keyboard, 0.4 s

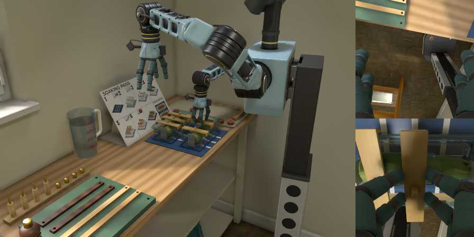R 104 714 1561, 0 100 1, 50 -1 86, 21, tips 18 -19 130, 19 19 131, -19 19 131, -19 -19 130. L -90 358 1120, 0 100 0, 38 0 92, 112, tips 19 66 131, 19 -66 131, -19 -66 131, -19 66 131. Base. Camera 824, -1 41 91, 100 2 0

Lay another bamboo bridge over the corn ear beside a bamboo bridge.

R> d1 f1 w1 x15
